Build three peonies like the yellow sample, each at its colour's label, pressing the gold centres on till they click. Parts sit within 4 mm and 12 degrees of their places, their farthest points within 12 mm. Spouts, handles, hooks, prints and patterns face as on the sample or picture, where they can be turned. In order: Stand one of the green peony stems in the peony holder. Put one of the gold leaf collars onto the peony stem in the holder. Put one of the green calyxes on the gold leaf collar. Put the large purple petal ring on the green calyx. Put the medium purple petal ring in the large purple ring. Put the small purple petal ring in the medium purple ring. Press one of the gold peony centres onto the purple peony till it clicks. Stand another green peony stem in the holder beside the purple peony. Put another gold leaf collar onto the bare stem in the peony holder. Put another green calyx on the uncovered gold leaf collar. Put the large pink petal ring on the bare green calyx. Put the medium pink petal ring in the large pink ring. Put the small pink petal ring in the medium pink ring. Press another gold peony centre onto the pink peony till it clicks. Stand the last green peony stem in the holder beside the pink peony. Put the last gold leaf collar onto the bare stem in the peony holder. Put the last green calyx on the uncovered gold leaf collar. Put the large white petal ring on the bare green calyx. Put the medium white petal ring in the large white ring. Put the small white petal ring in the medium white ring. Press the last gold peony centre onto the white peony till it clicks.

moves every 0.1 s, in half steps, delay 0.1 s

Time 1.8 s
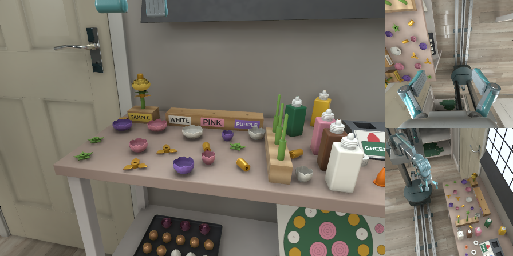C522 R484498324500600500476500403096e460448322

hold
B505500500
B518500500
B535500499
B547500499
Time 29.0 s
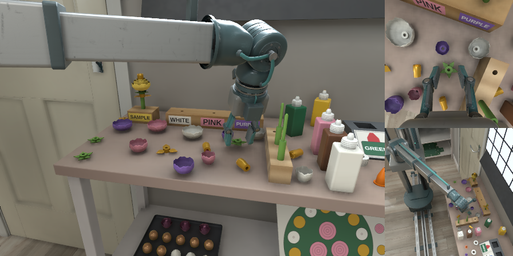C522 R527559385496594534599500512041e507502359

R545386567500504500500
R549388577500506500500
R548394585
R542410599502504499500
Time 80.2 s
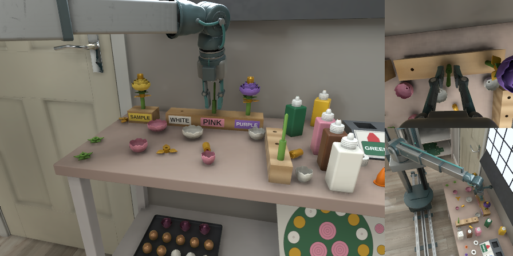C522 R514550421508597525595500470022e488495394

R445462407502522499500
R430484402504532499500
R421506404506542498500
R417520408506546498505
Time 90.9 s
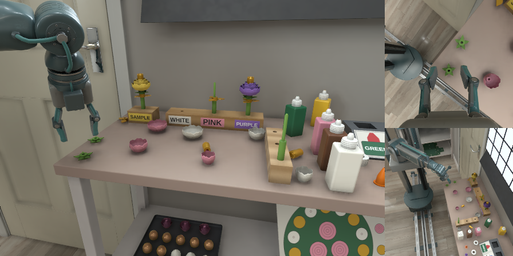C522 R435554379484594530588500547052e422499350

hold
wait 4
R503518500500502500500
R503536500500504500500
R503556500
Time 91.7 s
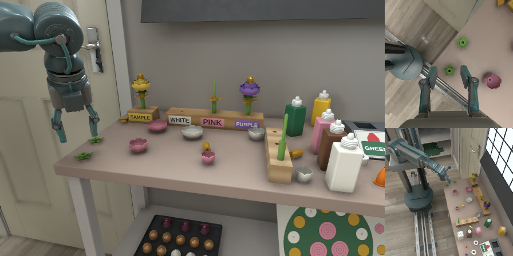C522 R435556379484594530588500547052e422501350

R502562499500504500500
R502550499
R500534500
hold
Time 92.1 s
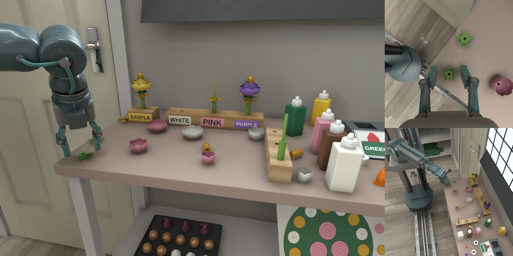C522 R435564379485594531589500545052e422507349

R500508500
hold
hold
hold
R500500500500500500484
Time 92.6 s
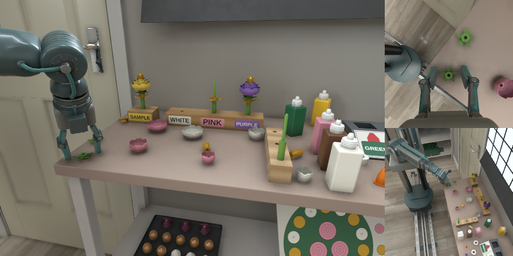C522 R435565379485594530589500545052e422508350

hold
hold
hold
hold
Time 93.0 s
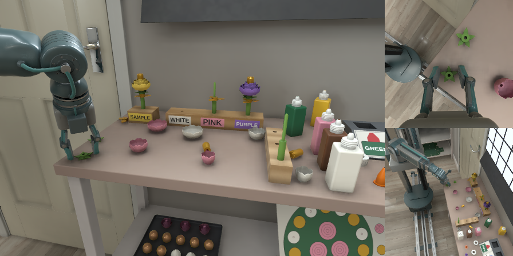C522 R435565379485594530589500545041e422508350

hold
R500500500500500500493
hold
R500500500500500500504
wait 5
R504484502500502500500
R514466507500506500500
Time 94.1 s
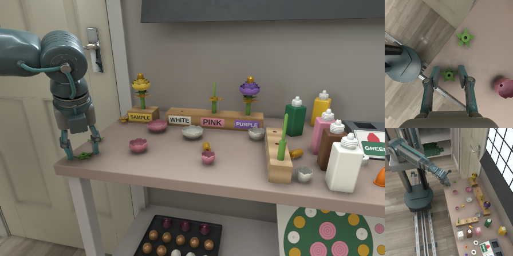C522 R435565379485594530589500545041e422508350

R541446520500516500500
R570438534501528502500
R599436549501538502500
R615440559501546502500
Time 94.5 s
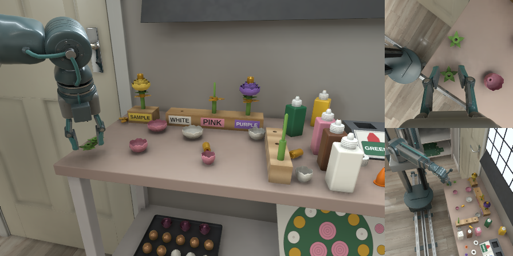C522 R440558381487594531592500539041e425503351

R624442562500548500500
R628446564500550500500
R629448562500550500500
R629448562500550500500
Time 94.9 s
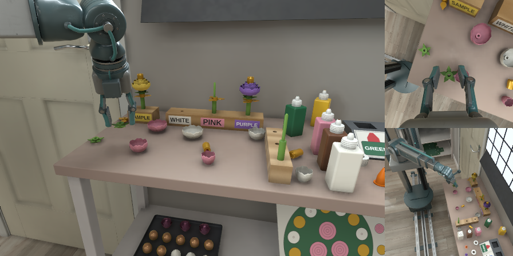C522 R461548391495594534599501512041e443494361

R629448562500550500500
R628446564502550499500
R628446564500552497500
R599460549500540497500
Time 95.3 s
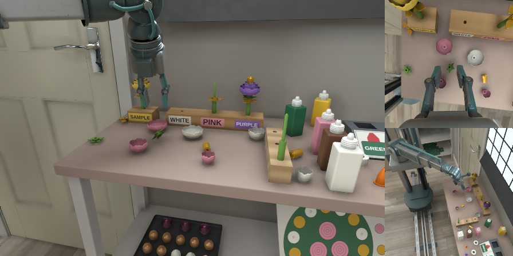C522 R481540401505594534599501484035e458487371

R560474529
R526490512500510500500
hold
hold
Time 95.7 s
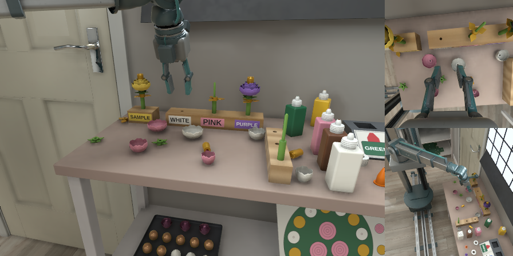C522 R491536406510594533596500471035e464484375

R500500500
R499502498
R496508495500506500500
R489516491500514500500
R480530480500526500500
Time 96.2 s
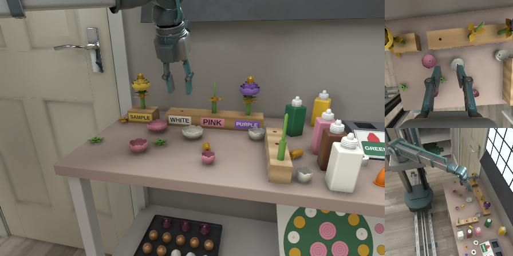C522 R491536406510594532595500469035e463485375

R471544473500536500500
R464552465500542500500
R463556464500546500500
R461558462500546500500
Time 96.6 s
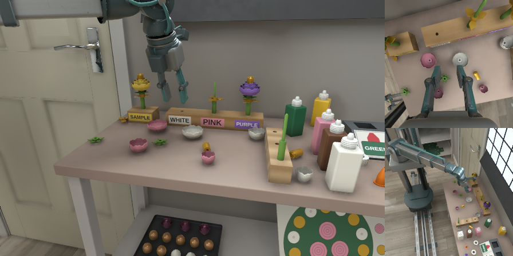C522 R487543402516594530588500452035e455491372

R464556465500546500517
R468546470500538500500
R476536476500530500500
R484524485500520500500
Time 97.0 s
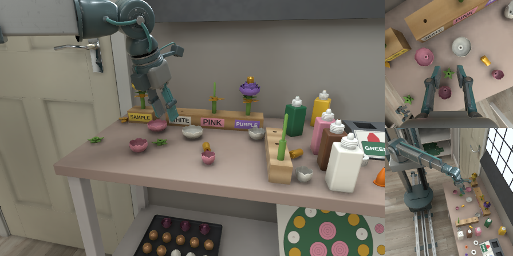C522 R481551396522594526574500433039e446498369

R491516489499512498500
hold
hold
hold
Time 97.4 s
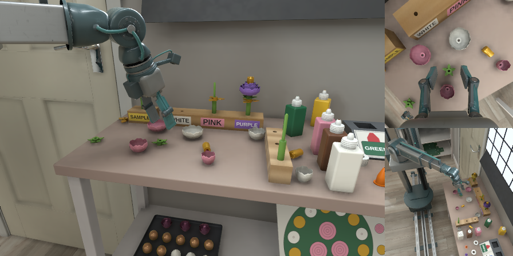C522 R480554395525594524569500428052e444499368

hold
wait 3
R500518500501502502500
R498536501
R498556501
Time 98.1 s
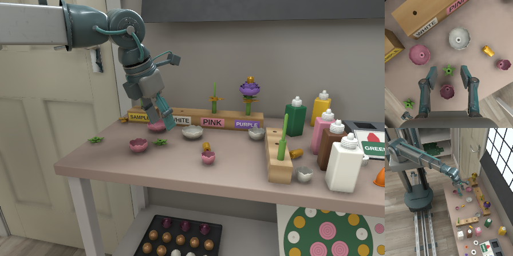C522 R480556394525594524569500428052e444501368

R498562501500502500500
R500552500
R500534500
hold
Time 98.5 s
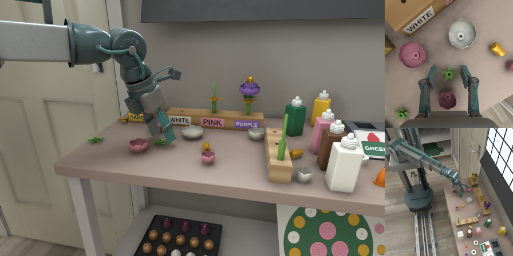C522 R480564395525594524568500427052e444508369

hold
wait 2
R500500500500500500483
hold
hold
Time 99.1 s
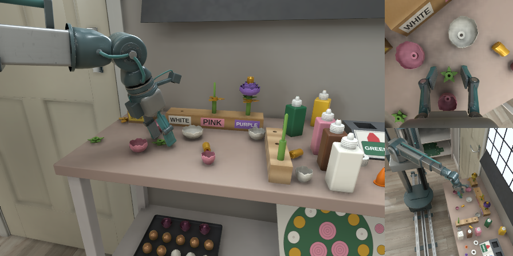C522 R480565395525594523568500427052e444509369

hold
hold
hold
hold
R500500500500500500492
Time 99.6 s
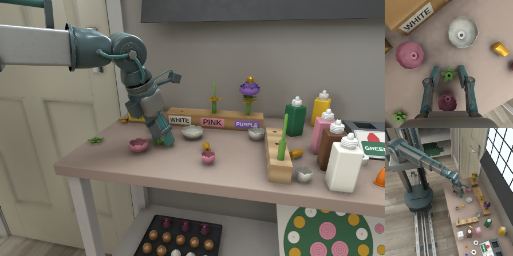C522 R480565395525594524568500427041e444509369

hold
hold
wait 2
R503484500
R508466506500498500500
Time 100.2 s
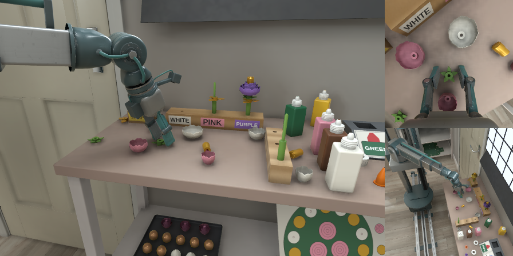C522 R480565395525594523568500427041e444508369

R526440517500494500500
R546420531500488500500
R566408545500484500500
R579404553500480500500
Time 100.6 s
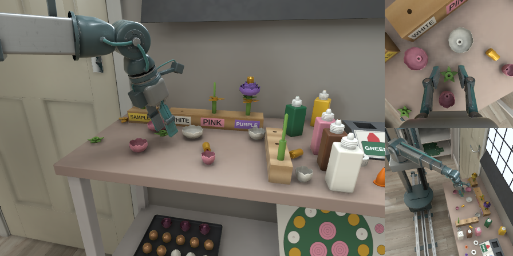C522 R484556397524594524571500430041e450499372

R586406558500478500500
R590408560500478500500
R592412566500478500500
R592418571502480499500
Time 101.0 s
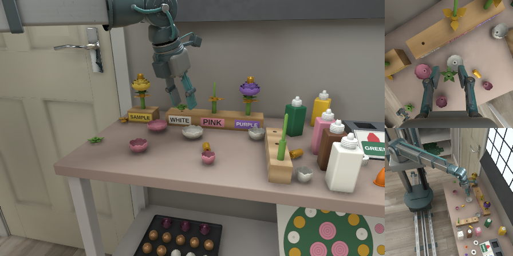C522 R497541406521594527579500438041e466487380

R590434578502482499500
R584450583500486500500
R570470577500490500500
R551486564
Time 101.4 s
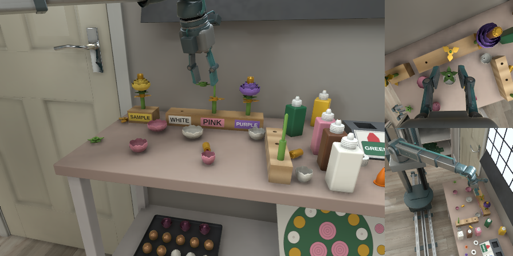C522 R511531419518594529584500446041e481479391

R531496542
R518500524
hold
hold
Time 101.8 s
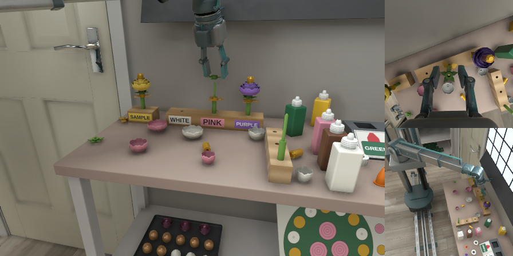C522 R516530425518594529585500447041e485478396

hold
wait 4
R498510501
R498520501
R498538501
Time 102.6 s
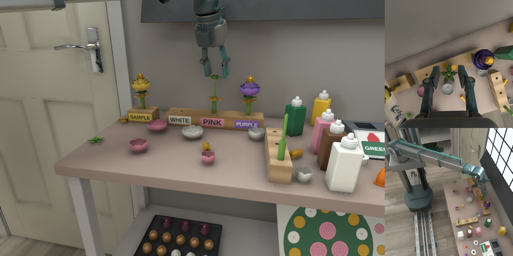C522 R516530426518594529585500447041e485479396

R500550500
R500558500
R500560500
R500546500
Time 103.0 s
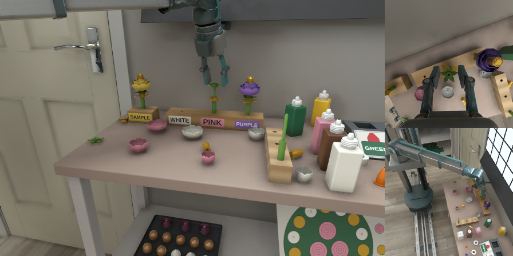C522 R516537426518594529585500447041e485484396

R500530500
R500516500
hold
hold
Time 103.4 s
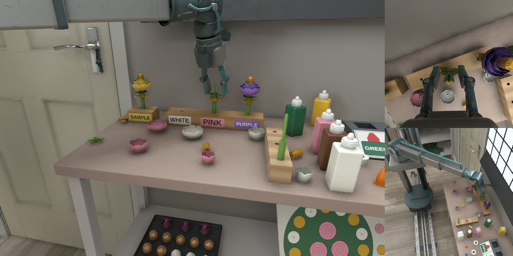C522 R516543426518594529585500447041e485490396

hold
R500500500500500500510
hold
hold
hold
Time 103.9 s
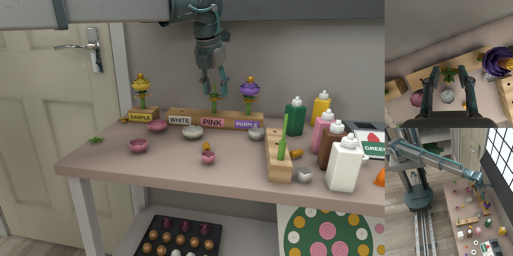C522 R516543426518594529585500447049e485490396

hold
hold
R498496494
R491488484
R469484471500496500500
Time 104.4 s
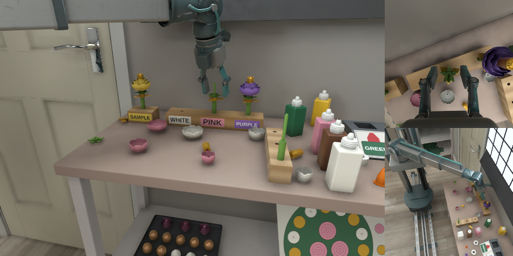C522 R516542425518594529585500447051e485490395

R439486461498490501500
R408500459497484503500
R389516464494478502500
R377532472493474504500
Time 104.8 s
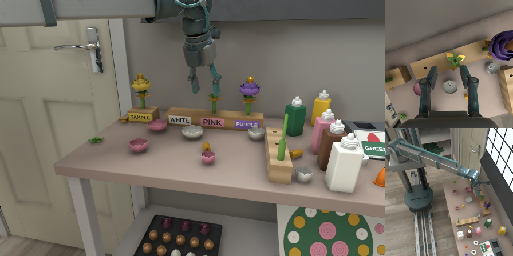C522 R504542419515594529588500453051e475489390

R372542479493472504500
R376544483493472504515
R383542485493474504500
R399538488494476502500
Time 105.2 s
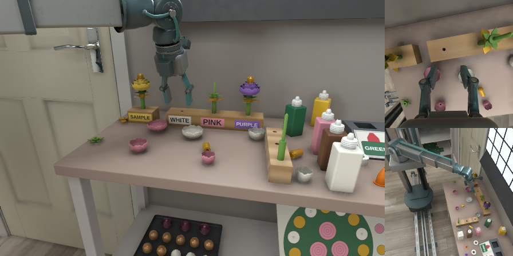C522 R485548416510596527594500467056e459494387

R420530491494482502500
R445522492496488501500
R469512495
R485506498498496501500
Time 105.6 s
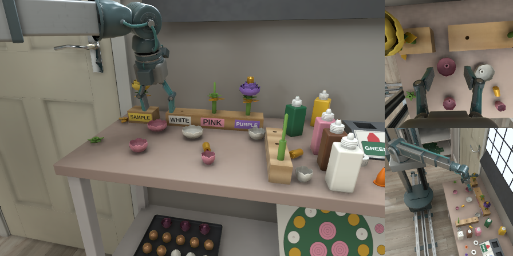C522 R475552415507597525597500474066e450497386

hold
hold
hold
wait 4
R500518500
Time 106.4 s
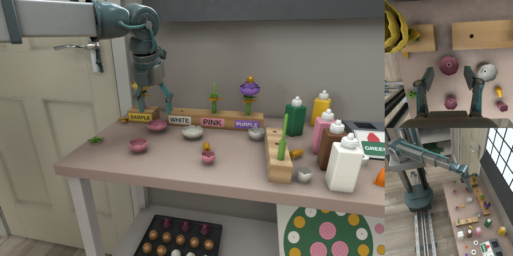C522 R474552415506597525597500476066e450497386

R500538500
R500556500
R500562500
R500550500
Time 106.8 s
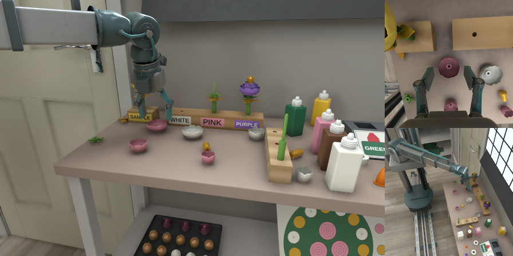C522 R474559415506597525597500476066e450503386

R500534500
hold
R500506500
hold
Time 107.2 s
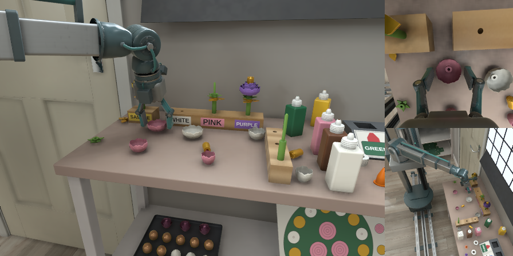C522 R474563415506597525597500476066e450506386

hold
R500500500500500500481
hold
hold
hold
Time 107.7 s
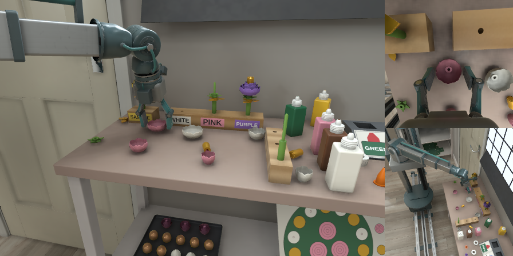C522 R474564415506597525597500476056e450506386

hold
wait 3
R504482502
R513462502
R539434508
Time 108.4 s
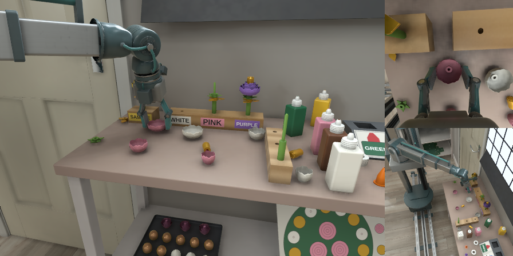C522 R474563415506597525597500476056e451505386

R567412513
R591402519
R606400521
R613402523
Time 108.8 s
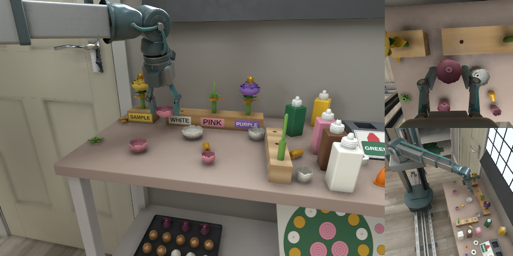C522 R482551416506597525597500476056e458496388

R616404523
R617406525
R616414523
R601436521
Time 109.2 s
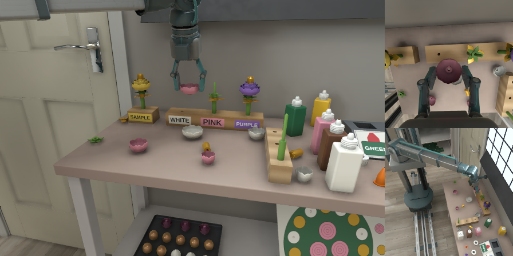C522 R502534421506597525597501476056e480480394

R581460517
R552484510
R527500506
hold
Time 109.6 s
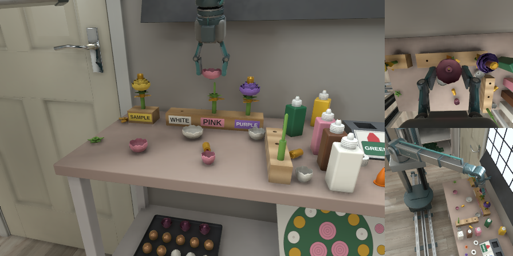C522 R514528423506597525597501476056e490475396

hold
hold
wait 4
R503508500
R503516500
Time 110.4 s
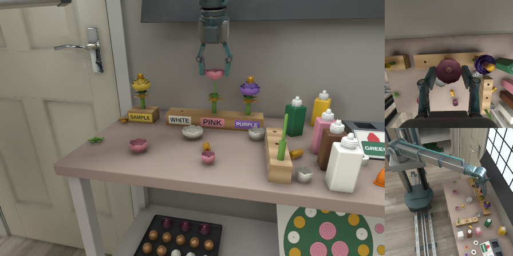C522 R515529423506597525597500476056e490476396

R503532500
R500542500
R500548500
R500546500
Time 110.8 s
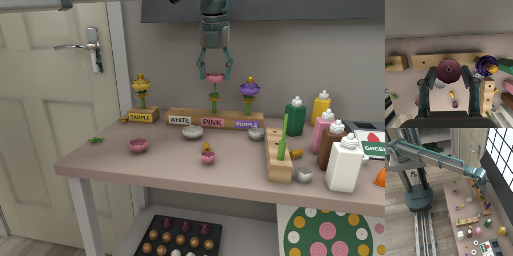C522 R515532423506597525597500476056e491479396

R500536500
R500524500
hold
hold
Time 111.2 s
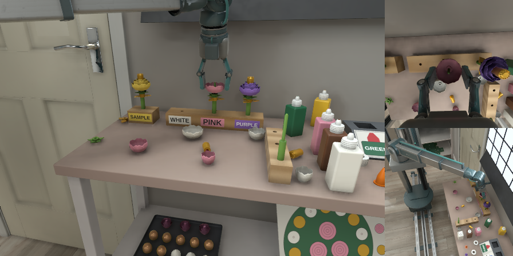C522 R515539423506597525597500476056e491485396

hold
R500500500500498500510
hold
hold
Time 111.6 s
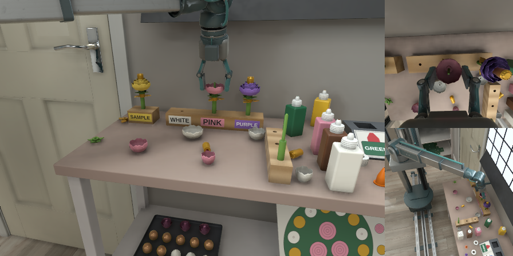C522 R515539423506597525597500476058e491485396

hold
R499498498
R496490490
R492478475
